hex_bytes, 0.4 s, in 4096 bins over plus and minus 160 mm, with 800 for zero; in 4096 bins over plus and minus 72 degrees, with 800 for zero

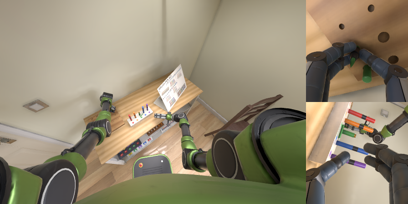R 29 849 398, -99 1 12, -6 -90 -43, 22, tips 0 -20 145, 12 19 147, -12 19 147. L -407 907 477, 15 99 -1, -99 15 -2, 4, tips 0 11 145, 12 -10 146, -12 -10 146. Base. Camera 939, 0 84 54, 100 0 0

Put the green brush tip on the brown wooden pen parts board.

800800800800800800D3A800800800800800800800800800800800800800800800E7F80087D814800790812800770821800800800
